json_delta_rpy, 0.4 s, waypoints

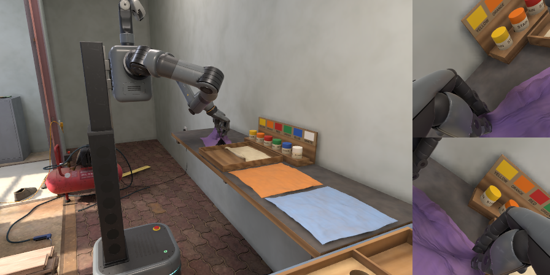R 514 -76 878, -1 -1 -100, 99 -17 -1, 0, tips 17 40 124, 24 53 125, 6 51 126, -14 43 56. L 575 87 877, 0 -1 -100, -96 29 -1, 0, tips 16 -37 124, 24 -53 126, 6 -51 125, -14 -43 56. Base. Camera -104 -1340 1218, 37 90 -25, 92 -39 -1

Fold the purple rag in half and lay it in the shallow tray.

{"right": {"position": {"x": 2.2, "y": -0.9, "z": 32.7}, "rotation": {"roll": 0.1, "pitch": -0.7, "yaw": -2.7}, "thumb": {"thumb_x": 2.9, "thumb_y": 21.5, "thumb_z": -8.6}, "index": {"index_x": -0.9, "index_y": -9.8, "index_z": -3.8}, "middle": {"middle_x": 0.0, "middle_y": -11.2, "middle_z": -5.9}, "ring": {"ring_x": 0.2, "ring_y": -0.6, "ring_z": 0.3}}, "left": {"position": {"x": -2.7, "y": 0.8, "z": 31.3}, "rotation": {"roll": -0.2, "pitch": -0.7, "yaw": -2.6}, "thumb": {"thumb_x": 3.3, "thumb_y": -23.3, "thumb_z": -9.1}, "index": {"index_x": -0.9, "index_y": 14.1, "index_z": -5.4}, "middle": {"middle_x": 0.0, "middle_y": 9.1, "middle_z": -5.1}, "ring": {"ring_x": 0.2, "ring_y": 0.6, "ring_z": 0.2}}}
